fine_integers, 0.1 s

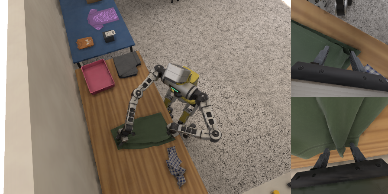R 699 -115 811, 49 -21 -85, 39 92 0, 60. L 354 166 814, -5 -16 -99, 24 95 -17, 61. Base. Camera 881 480 2393, -35 -39 -85, -68 74 -5
69867,-11511,81066,5141,25369,-1523,6045,35399,16641,81428,-3875,-30762,2613,6068,0,0,0

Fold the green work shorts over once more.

70127,-10897,81023,5129,25228,-1531,6045,35631,17228,81488,-3820,-30895,2031,6068,7,-1,-3
